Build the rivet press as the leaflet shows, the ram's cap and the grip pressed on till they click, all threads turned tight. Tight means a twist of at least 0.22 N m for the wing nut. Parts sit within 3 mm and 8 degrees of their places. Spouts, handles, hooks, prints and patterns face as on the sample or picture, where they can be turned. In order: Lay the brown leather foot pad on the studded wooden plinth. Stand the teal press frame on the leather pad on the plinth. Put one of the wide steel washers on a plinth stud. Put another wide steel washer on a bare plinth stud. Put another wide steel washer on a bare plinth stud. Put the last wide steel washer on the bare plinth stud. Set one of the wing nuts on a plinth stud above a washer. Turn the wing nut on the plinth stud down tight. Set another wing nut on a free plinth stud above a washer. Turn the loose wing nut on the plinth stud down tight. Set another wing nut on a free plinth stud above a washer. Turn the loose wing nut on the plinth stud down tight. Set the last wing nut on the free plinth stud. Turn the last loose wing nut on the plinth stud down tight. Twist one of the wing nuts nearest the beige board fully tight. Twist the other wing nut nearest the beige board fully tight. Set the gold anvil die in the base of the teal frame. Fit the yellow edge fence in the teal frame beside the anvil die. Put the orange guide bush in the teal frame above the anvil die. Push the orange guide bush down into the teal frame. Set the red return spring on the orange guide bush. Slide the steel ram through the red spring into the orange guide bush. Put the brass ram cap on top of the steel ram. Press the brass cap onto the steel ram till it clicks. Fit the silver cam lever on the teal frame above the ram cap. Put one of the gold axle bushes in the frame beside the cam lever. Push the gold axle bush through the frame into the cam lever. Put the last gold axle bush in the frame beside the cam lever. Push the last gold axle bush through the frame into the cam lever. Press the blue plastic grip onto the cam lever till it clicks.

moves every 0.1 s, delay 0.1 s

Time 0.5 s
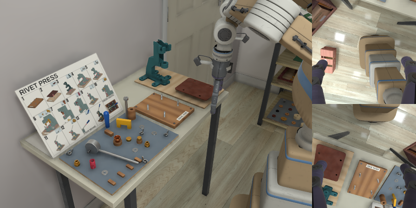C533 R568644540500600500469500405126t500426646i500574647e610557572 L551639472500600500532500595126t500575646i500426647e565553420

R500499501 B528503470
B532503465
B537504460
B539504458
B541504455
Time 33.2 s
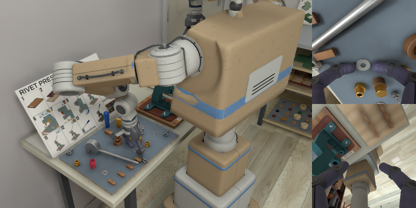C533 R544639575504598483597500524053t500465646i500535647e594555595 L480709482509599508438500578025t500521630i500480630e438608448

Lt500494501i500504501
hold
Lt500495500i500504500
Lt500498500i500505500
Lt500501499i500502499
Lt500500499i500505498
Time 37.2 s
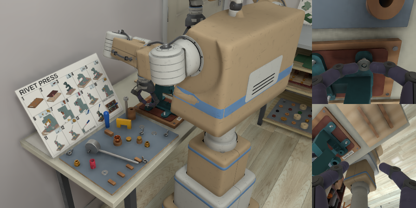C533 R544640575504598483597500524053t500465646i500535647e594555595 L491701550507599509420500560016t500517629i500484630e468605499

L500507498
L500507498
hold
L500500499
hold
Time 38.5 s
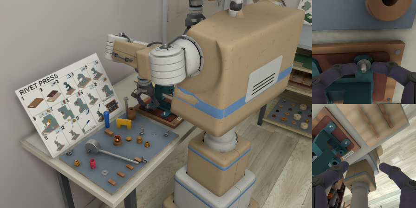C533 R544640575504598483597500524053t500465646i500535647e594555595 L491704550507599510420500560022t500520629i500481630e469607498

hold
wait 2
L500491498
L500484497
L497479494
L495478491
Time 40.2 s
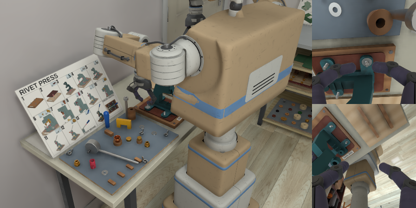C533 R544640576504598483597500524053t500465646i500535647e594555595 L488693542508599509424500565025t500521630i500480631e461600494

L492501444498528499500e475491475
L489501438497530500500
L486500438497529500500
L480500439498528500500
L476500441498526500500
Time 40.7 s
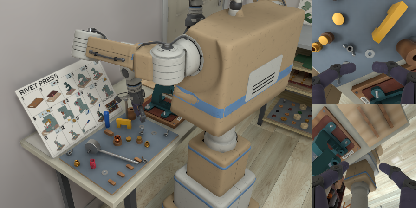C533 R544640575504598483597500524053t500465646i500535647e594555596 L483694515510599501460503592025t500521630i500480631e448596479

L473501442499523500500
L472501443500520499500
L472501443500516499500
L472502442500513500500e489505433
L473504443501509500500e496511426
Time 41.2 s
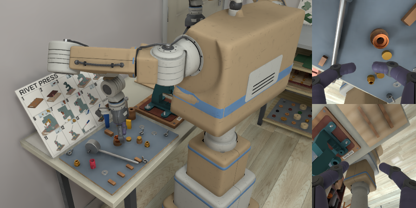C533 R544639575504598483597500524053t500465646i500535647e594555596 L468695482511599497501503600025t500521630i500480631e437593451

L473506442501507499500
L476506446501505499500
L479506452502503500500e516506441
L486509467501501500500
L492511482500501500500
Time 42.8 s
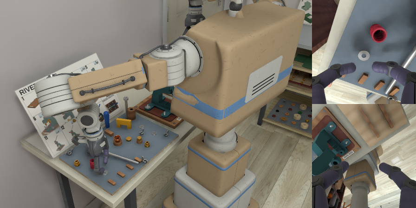C533 R544639575504598483597500524053t500465646i500535647e594555595 L454702452512599499511500599025t500521630i500480631e442599410

L501508500
L501517500
L501517500
L501512500
L501506500
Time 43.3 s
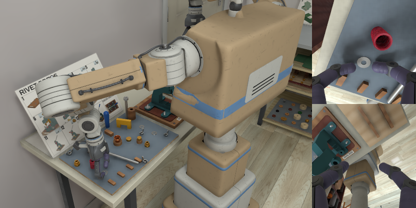C533 R544639575504598483597500524053t500465646i500535647e594555595 L454708452512599498511500599025t500521630i500480631e441601413

L502501500
hold
Lt500501500
Lt500495500i500505500
hold
hold
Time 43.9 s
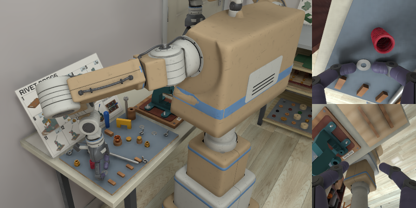C533 R544639575504598483597500524053t500465646i500535647e594555595 L454709452512599498511500599020t500518630i500481630e441602414

Lt500502500i500500501
Lt500500499i500503499
Lt500499499i500505498
Lt500497499i500505498
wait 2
Rt500498500i500501500
Rt500489503i500511503
Rt500477503i500525503
Rt500467500i500534500
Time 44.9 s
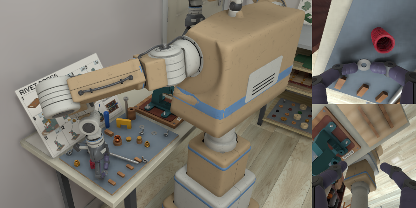C533 R544639575504598483597500524065t500459648i500540649e594555595 L454709452512599499511500599018t500518630i500483630e441602414

Rt500470497i500529497
Rt500483497
hold
Rt500499499
hold
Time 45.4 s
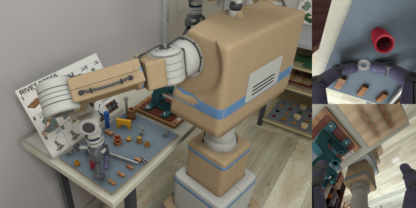C533 R544639575504598483597500524126t500426647i500573647e594555595 L454709452512599499511500599018t500518630i500483630e441602414

Rt500512500i500489500 L502494501
Ri500488500 L503485502500499500500
Rt500511500i500489500 L508481508501497500500
Rt500507499i500490499 L516485519502494499500
Rt500506499i500490499 L524488531502491499500
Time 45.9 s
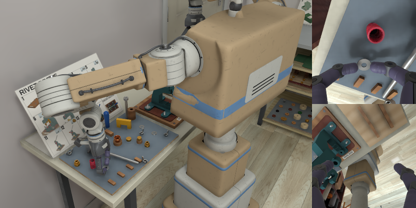C533 R544639575504598483597500524106t500439647i500561647e594555595 L456704455512599500508499600018t500518630i500483630e441600412

Rt500505500i500489500 L530490540501488499500
Rt500506500i500488500 L534491545500486499500e489503551
Rt500507500i500488495 L536492548499485499500e492503563
Rt500508500i500488492 L534492548498484500500
Rt500508500i500487485 L534493549497484500500
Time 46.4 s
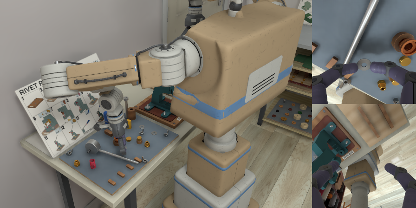C533 R544640575504598483597500524077t500449646i500542644e594555595 L472700477513599503485499599018t500518630i500483630e436602434

Rt500508497i500489488 L534493549497484499500
Rt500508494i500490492 L534493548497483499500
Rt500508490i500490497 L534493549498482500500
Rt500511487i500494499 L534493548499481500500
Rt500510490i500495500 L533492548500480500500
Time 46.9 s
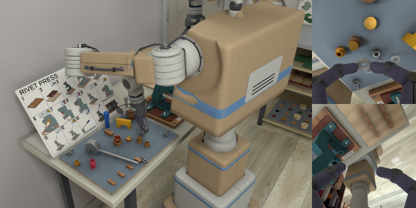C533 R544640575504598483597500524047t500462638i500526631e594555595 L489697503513599502455504589018t500518630i500483630e443604468

Rt500508494i500496500 L533490547501478500500e530499544
Rt500506498 L531491545502478501500e531496540
Rt500505500 L530492544503479502500e533498536
Rt500505500 L526497536502482501500
Rt500504499i500498499 L520504526502488501500
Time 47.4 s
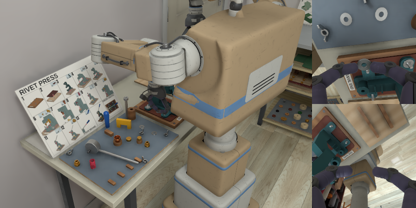C533 R544639575504598483597500524030t500474630i500521631e594555595 L505693529509599508425502566018t500518630i500483630e459604491

Rt500508497i500491496 L512511516502494501500
Rt500501499i500497499 L507515510501497500500
Rt500505498i500491496 L504512505500499500500
Rt500499502i500505502
L500500499
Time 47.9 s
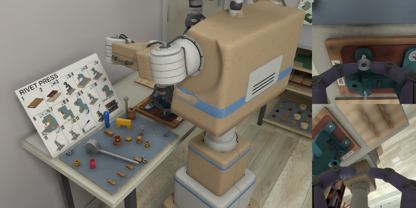C533 R544640575504598483597500524017t500481628i500514628e594555595 L510699536508599509419501559018t500518630i500483630e468609498

L500499498
hold
hold
hold
R499499497 L499499497
hold
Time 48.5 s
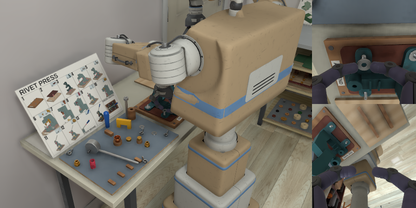C533 R544640575504598483597500524024t500480630i500520630e594555595 L510699536507599509419500559018t500518630i500483630e468609498

hold
hold
hold
L499501498500500501500
L499503498500500502500
L500505498
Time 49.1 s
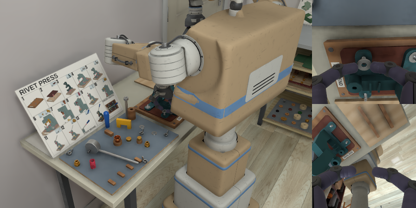C533 R544640575504598483597500524024t500480630i500520630e594555595 L510700536507599509419500559018t500518630i500483630e468609497

L500506499
L500507499
L500507499
L500505498500500500500
hold
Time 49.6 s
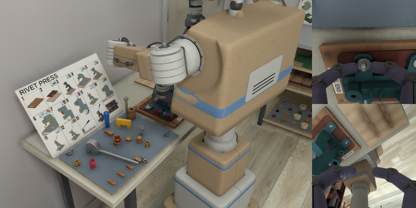C533 R544640575504598483597500524024t500480630i500520630e594555595 L510704536506599509419499559018t500518630i500483630e470611498

hold
L500499499i500504499
Lt500499500i500501500
Lt500501500i500499500
Lt500503500i500497500
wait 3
Lt500501500
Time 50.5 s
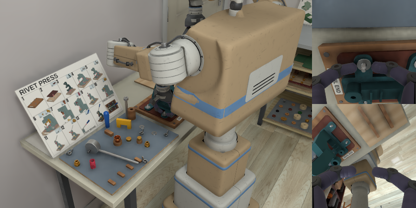C533 R544640575504598483597500524024t500480630i500520630e594555595 L510704536506599509419499559023t500521630i500481630e470612498

hold
Li500499500
hold
L500498498
L500491498i500499501
L499484498
L497479495
L495478491
L493481489
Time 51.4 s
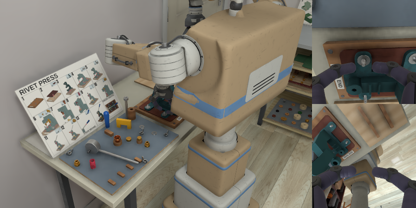C533 R544640575504598483597500524024t500480630i500520630e594555595 L509699535506599509419499559025t500521630i500479631e468609497

L494485490
L496491493
hold
hold
hold
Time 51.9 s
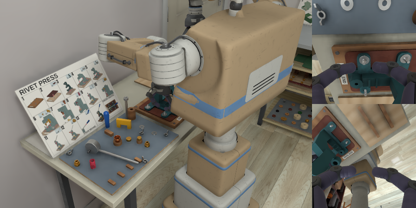C533 R544640575504598483597500524024t500480630i500520630e594555595 L507693531506599509419499559025t500521630i500479631e464605495

B499501504
B497504517
R500498498 B494508533
B490512549
B488515560
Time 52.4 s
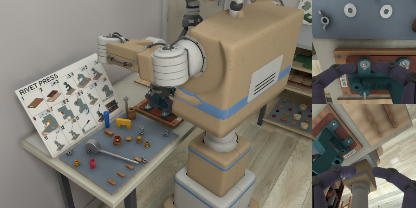C533 R539640573505598483596500528024t500480630i500520630e588555595 L505693527505599509417499555025t500521630i500479631e463605488

B487516565
B487516565
B488514560
B490512550
B493509535
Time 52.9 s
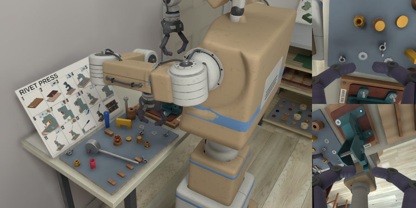C533 R519639554508598485587500549024t500480630i500520630e562555587 L495693502503599510406499535025t500521630i500479631e464605455

B496504517
hold
hold
hold
hold
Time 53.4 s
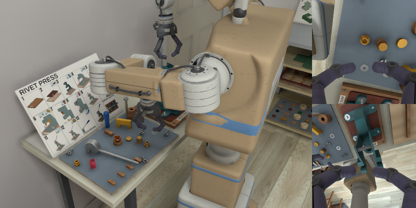C533 R514640548509598485584500555024t500480630i500520630e555555584 L494693494502599510404499529025t500521630i500479631e466605446

hold
R492501489499505500500
R482506480498511500500
R474516472498518500500
R470527467499523501500
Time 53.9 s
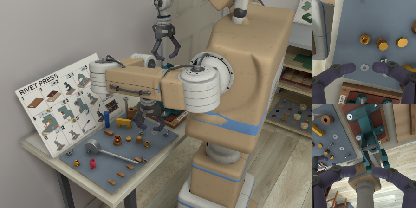C533 R511641544508598483587501548024t500480630i500520630e551556582 L494693495502599510404499529025t500521630i500479631e466605446

R474540468502525502500
R479550472505527502500
R482555475506526501500
R482556478505524500500
R481558480503522500500e472540472
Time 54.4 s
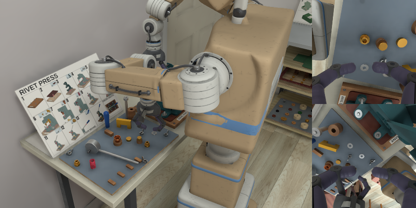C533 R497663530501599486600500506024t500479630i500520630e534572573 L494693494502599510404499529025t500521630i500479631e466605446

R480558482502521501500e478544475
R480556483501520501500e482546474
R482552485500518501500e488543475
R487542490500512501500
R494531494500507502500
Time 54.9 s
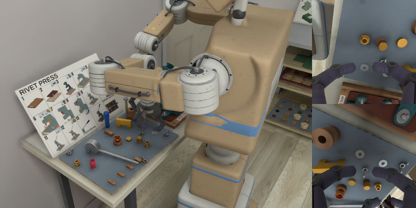C533 R487693520498599489595499470024t500479630i500520630e523594559 L494693494502599511404499529025t500521630i500479631e466605446

R499517498
R500505500500501501500
hold
hold
hold
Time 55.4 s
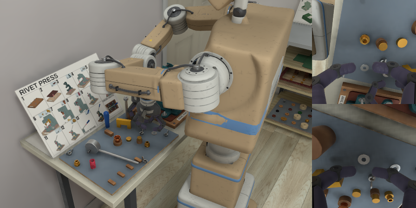C533 R485702519496599489593500464024t500479630i500520630e522601556 L494693494502599510404499529025t500521630i500479631e466605446

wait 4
R501508501
R501516502
R501517501
R501513500
hold
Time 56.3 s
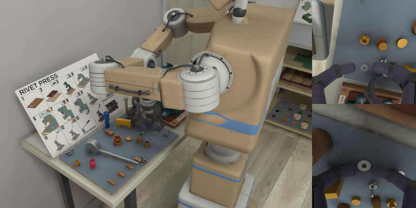C533 R485707519496599489593500464024t500479630i500520630e522605554 L494693494502599510404499529025t500521630i500479631e466605446

R501501500
Rt500499500
hold
Rt500505501i500496501
hold
Ri500496501
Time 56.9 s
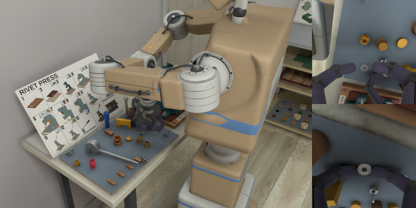C533 R484709519496599489593500464021t500482630i500519630e522606554 L494693494502599510404499529025t500521630i500479631e466605446

Rt500499500
Rt500499499i500497499
Rt500501498i500495497
hold
Rt500503499i500495498
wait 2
R502488500
R501475501500502500500
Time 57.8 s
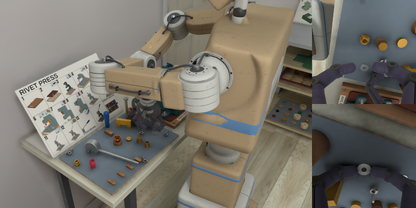C533 R485709519496599489593500464018t500482630i500517630e522606554 L494693494502599510404499529025t500521630i500479631e466605446

R500461505501506500500
R501452508503509500500
R501445512503511499500
R501444515502511498500
R502444522500509499500
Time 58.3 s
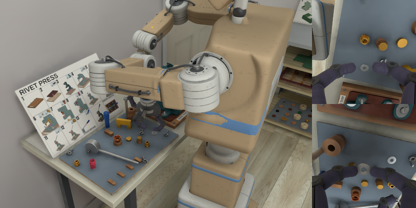C533 R484685524494600493587501451018t500482630i500517630e523593560 L494693494502599510404499529025t500521630i500479631e466605446

R504448529497506499500
R507453538493501499500e527470536
R509460545489496500500
R511465550487493500500
R513473551487492500500
